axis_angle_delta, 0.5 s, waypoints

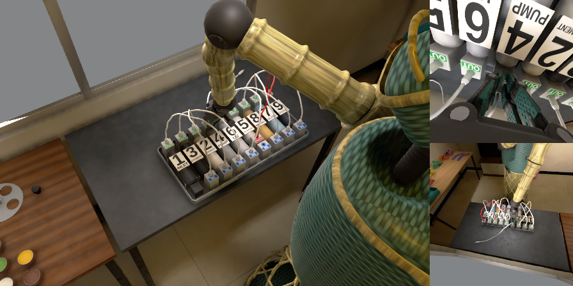R 713 -257 108, 37 -11 -92, 28 96 0, 12. Base. Camera 138 497 1295, 34 -47 -82, -80 -61 2

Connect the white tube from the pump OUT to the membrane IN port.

position: 0.0 0.0 0.2; rotation: -0.55 -0.75 -0.38 0.1; gripper: 2.7
base: 0.0 0.0 0.0
